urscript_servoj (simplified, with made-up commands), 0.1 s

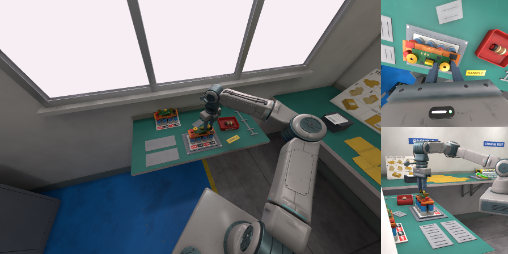R joints 4 73 89 94 -72 87 -157, 462 364 123, -1 1 -100, 91 -40 -1, 31. Torso joints 486. Base. Head 32 50. Camera -11 191 693, 55 34 -76, 53 -85 0
servoj([0.0748, 1.2707, 1.5581, 1.6467, -1.2647, 1.5228, -2.7319])
rq_move(182)
set_torso([0.486])
set_base([0.000, 0.000, 0.0000])
set_head([0.5618, 0.8689])

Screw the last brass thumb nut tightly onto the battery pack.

servoj([0.0737, 1.2712, 1.5571, 1.6438, -1.2630, 1.5238, -2.7415])
set_base([0.000, 0.000, -0.0002])
